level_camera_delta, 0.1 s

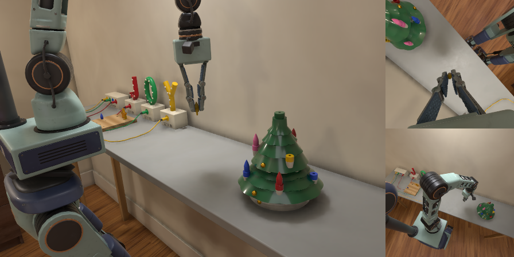R -9 232 893, 0 100 1, -99 0 -16, 12. Base. Camera 438, -3 32 95, 100 8 0

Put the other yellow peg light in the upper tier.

R530491455499500499496 B500500500
